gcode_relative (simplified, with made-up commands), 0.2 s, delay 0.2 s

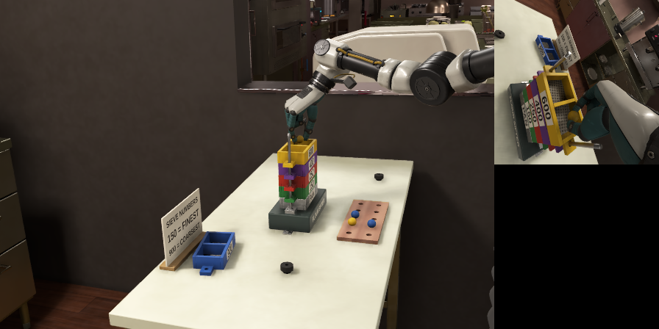R 584 -535 979, 10 -11 -99, 79 61 1, 8, tips 15 31 124, 16 63 125, 6 45 63, -11 43 56, -22 41 51. Base. Camera 340 911 1375, 25 -92 -31, -97 -25 -5

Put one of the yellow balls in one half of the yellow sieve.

G91 G1 X-0.5 Y0.6 Z-2.0 A0.0 B0.0 C0.0 S0.0
